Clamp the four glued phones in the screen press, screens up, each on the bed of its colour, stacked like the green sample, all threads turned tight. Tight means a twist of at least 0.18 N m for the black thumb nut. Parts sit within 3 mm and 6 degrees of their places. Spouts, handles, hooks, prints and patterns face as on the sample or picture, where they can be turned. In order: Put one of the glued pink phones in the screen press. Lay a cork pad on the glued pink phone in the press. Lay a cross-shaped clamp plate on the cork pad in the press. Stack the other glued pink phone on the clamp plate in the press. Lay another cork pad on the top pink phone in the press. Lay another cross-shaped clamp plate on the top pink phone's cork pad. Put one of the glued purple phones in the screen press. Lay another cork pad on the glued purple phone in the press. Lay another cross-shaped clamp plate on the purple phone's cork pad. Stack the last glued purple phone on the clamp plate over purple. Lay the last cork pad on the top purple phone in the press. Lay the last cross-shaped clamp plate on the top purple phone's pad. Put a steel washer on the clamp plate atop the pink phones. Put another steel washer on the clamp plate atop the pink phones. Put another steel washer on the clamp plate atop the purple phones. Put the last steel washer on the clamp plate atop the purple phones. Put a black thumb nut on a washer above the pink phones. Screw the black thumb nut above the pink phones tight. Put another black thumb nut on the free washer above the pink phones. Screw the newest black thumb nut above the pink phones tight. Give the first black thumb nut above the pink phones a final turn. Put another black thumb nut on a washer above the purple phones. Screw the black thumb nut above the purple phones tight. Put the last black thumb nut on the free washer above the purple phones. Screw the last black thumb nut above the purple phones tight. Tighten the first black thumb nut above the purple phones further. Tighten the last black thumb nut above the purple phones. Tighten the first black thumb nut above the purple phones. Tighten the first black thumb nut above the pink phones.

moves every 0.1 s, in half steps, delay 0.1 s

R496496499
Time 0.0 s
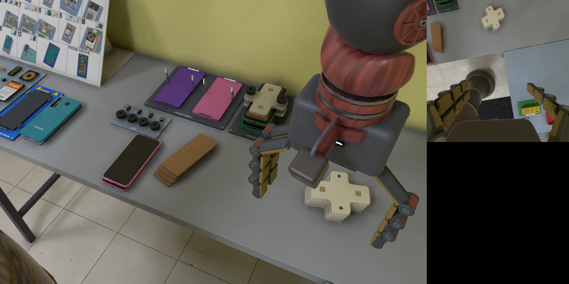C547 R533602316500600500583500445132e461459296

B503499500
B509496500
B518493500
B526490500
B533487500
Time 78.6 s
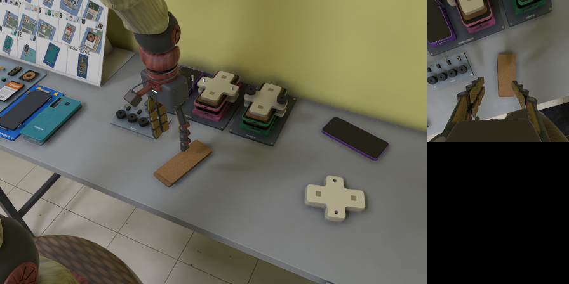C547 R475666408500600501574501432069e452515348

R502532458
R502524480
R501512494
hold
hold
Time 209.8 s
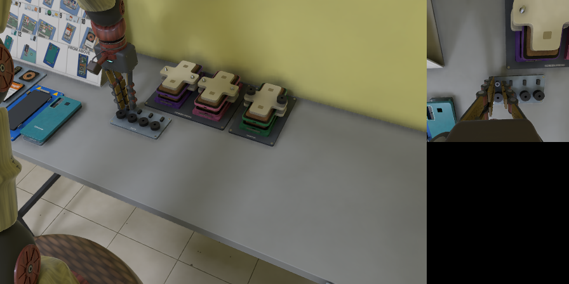C547 R440677455500600500590500457017e437533381

hold
R501496496500510500500
R499496496500520500500
R500498498502526500500
R500498498502524500500
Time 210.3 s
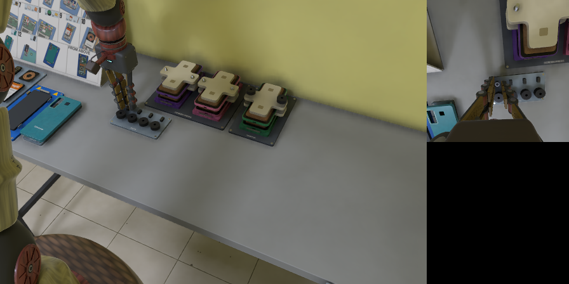C547 R440677455500600500586500449017e437533381

R501502496500514500500
R501502496
R500502498
R500498498
hold
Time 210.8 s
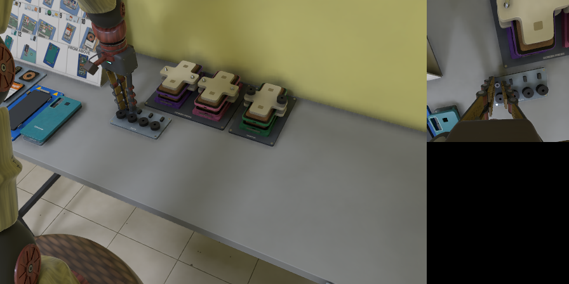C547 R440678455500600500582500442017e437534381

R499496496500500500492
R500496498
R500496498
hold
hold
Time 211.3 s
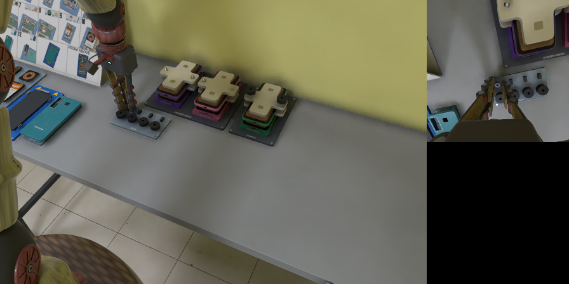C547 R440678455500600500582500442016e437534381

hold
hold
hold
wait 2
R501486496
R503474496
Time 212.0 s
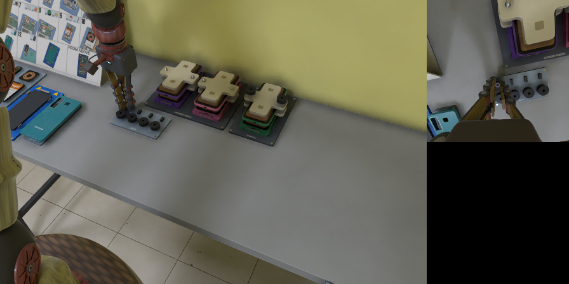C547 R440678455500600500582500442009e437534381

R503452496
R502432498
R504422503500498500500
R512420513500494500500
R532444533500490500500
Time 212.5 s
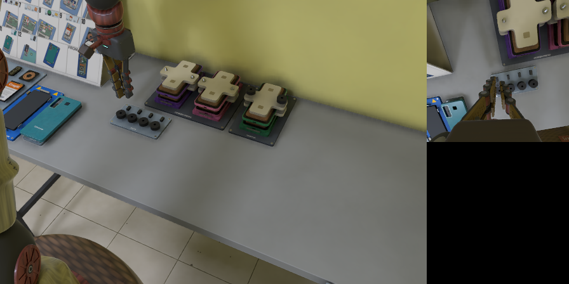C547 R441665455500600501582500443009e437528376

R553472551500488500500
R565496562498486500500
R568500567500484500500
R565498564500486500500
R563496560502488500500
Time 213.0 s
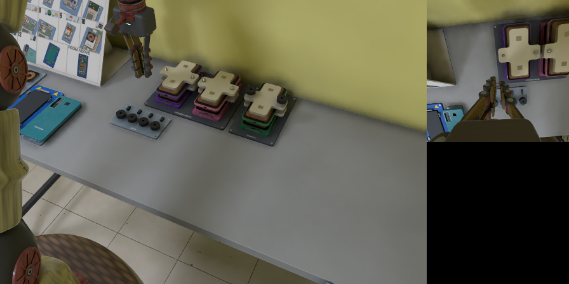C547 R454660470500600500588500453009e443532381

R556500554
R550508547
R529514528
R514516509
R502508498
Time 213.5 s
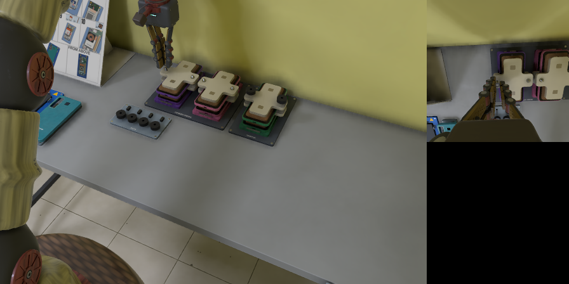C547 R465662481499600500590501457009e450543389

hold
hold
hold
hold
R498500498
R498502498
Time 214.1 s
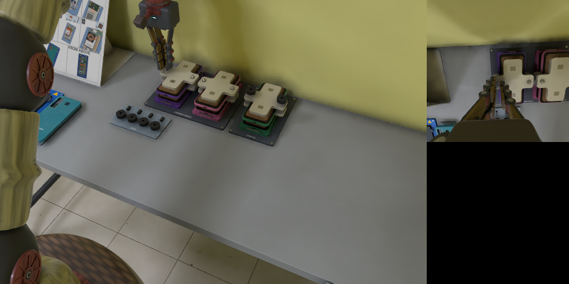C547 R466663481500600501590500457009e450544390

R499504496
R501502496
R501502496
R500500498
R500500498
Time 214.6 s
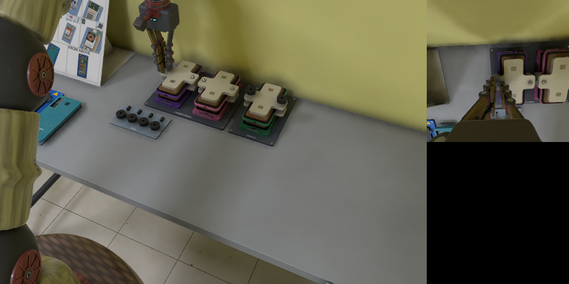C547 R465665481500600501590500457009e450544390

R500500498
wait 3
R501496496500500500510
hold
hold
R500496498
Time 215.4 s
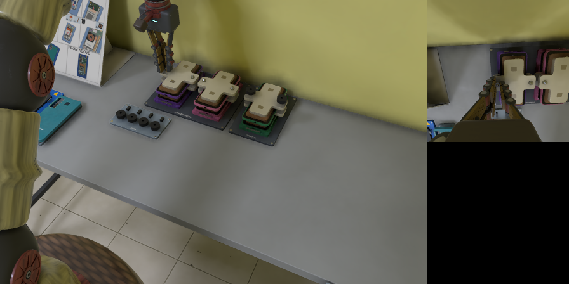C547 R465665481500600500590500457009e450545390

hold
hold
hold
R498496498
hold
hold
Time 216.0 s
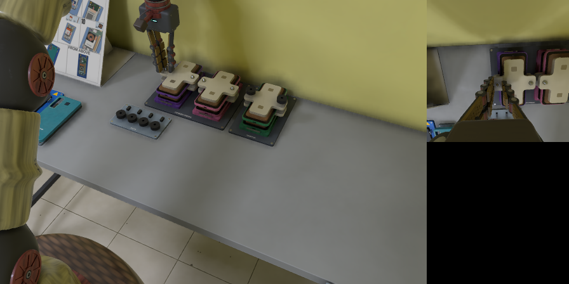C547 R465665482500600500590500457019e450545390

hold
R500486498
R501476496
R499458485
R498452469500496500500
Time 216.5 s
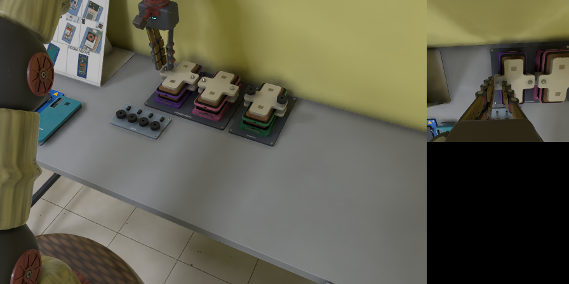C547 R465663482500600500590500457019e449544390

R495460442500484500500
R492480419500466500515
R490494408500444500500
R491494414500426500500
R491496423498418500500
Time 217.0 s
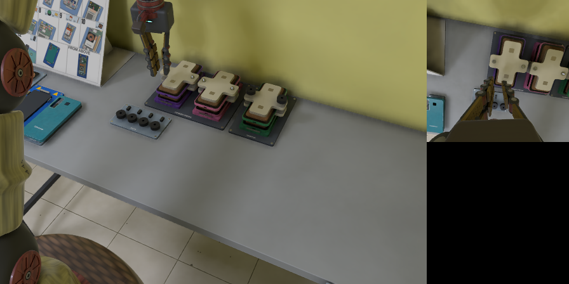C547 R464657467500600501597500477019e448531379

R492498429498416500500
R493496431498416500500
R493496431498414500500
R494494429500414500500
R492500427500416500500
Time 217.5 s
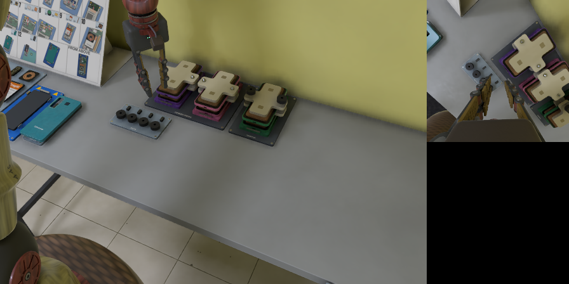C547 R462657448500600501584499554034e447522369

R493518433500420500500
R495540446498430500500
R497560467498454502500
R498566487
R501552496
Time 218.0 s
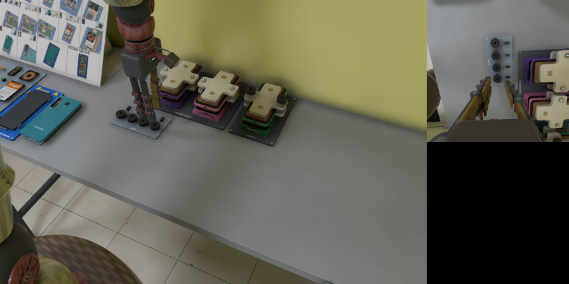C547 R460666435500600500543500590034e447520364

R502530498
R501510496
hold
hold
hold
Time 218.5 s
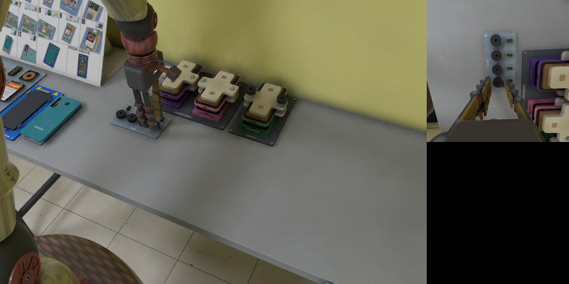C547 R461673435500600500543500590034e448524368

hold
R500502498
R500510498
R500514498
R500514498
hold
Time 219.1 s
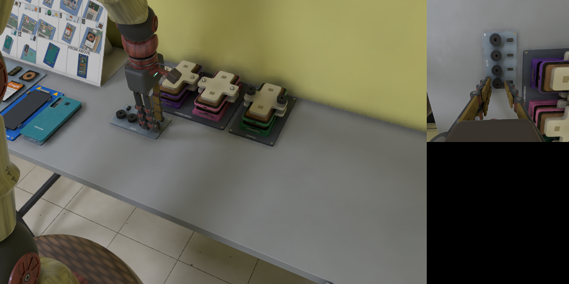C547 R461675436500600500543500590034e448525370

hold
hold
R500496498500500500488
hold
hold
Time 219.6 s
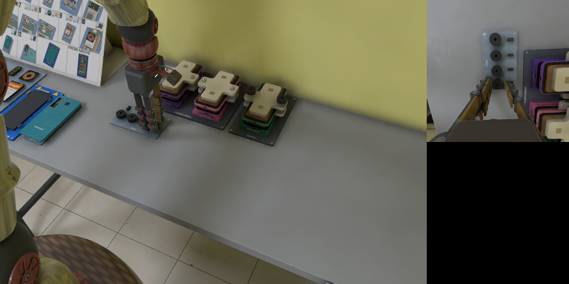C547 R461676436500600500543500590034e448526370

hold
hold
hold
hold
hold
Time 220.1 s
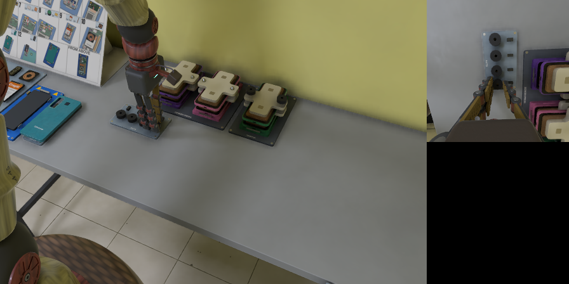C547 R461676436500600500543500590025e448526370

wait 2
R501486496
R501474496
R500452498
R500434498
R502414500500496500500
R510412502500490500500
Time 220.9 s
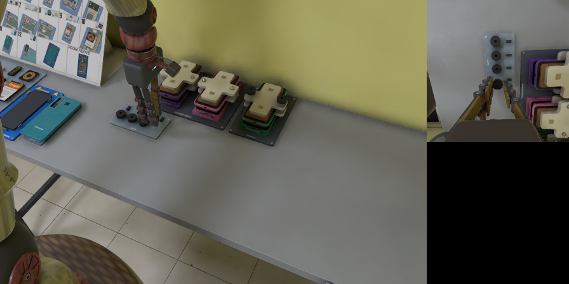C547 R461670436500600500543500590025e447522366

R540434516500478500500
R570468528500466500500
R588492538500456500500
R592498539500452500500
R589498536500448498500
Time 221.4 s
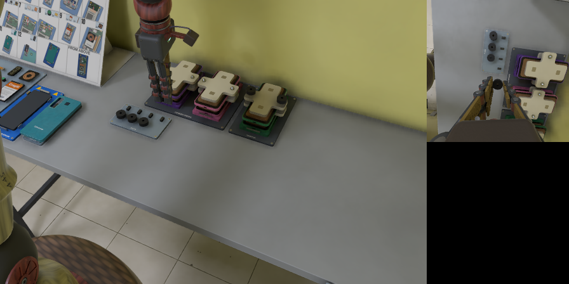C547 R470656440500600501527499596025e451519363

R589496536500448498500
R587496536500450498500
R589496536500454500500
R589496536502462498500
R589498536502472498500
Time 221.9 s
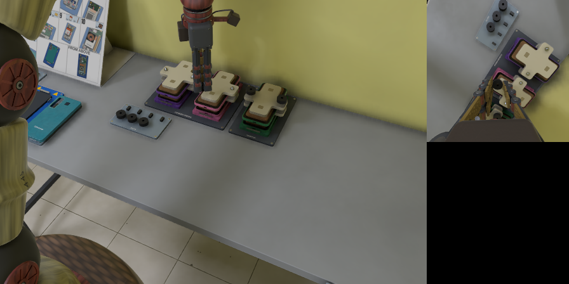C547 R494656451500600500479500598025e462527371

R579502532502484498500
R566508528
R540516514
R516516503
R500510498
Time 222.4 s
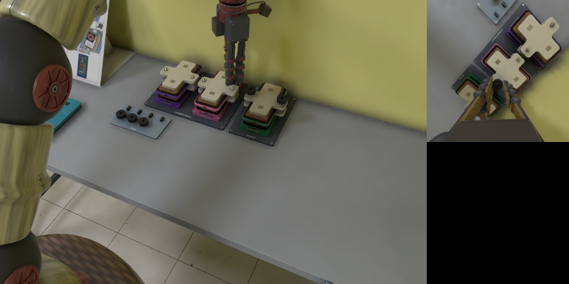C547 R512658459500600500466500594025e472537377

hold
hold
hold
hold
R503500496
R503502496
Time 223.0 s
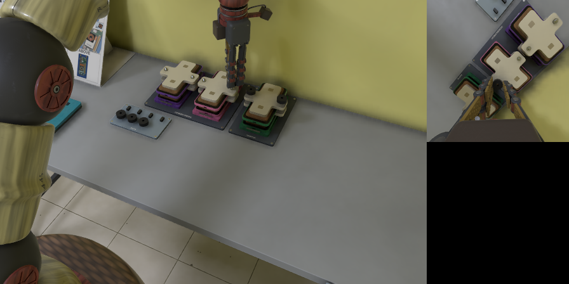C547 R512660459500600501467499594025e472537377

R501504496
R501504496
R499504496
R501504496
R501506496
